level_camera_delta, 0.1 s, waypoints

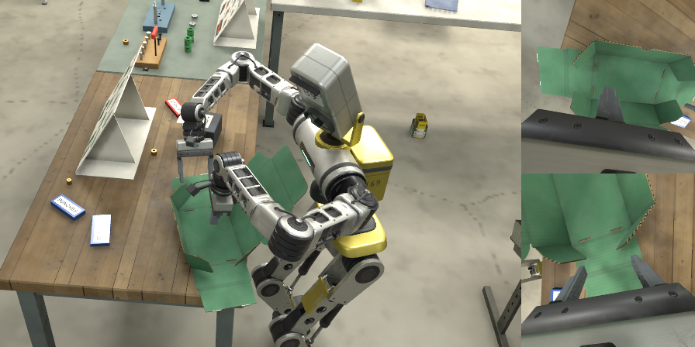R -115 1273 1468, 9 89 -44, -98 0 -20, 80. L -44 1189 1199, -15 99 3, -18 -6 98, 0. Base. Camera 2199, 5 65 76, 100 -7 0

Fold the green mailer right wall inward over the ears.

R505526500503493501500 L494527535498493487500 B501500500
